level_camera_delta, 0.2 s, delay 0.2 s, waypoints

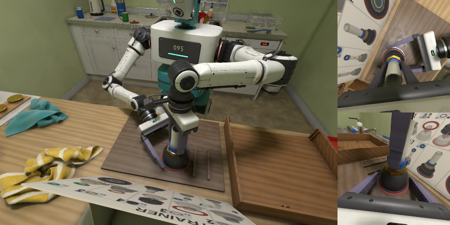R 35 511 336, 56 41 -72, -79 0 -62, 112. L 38 434 334, 0 100 0, -43 0 90, 50. Base. Camera 1357, 2 66 75, 100 -3 0

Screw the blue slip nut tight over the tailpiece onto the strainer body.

R499503500501501501491 L500500500500520500490 B500500500
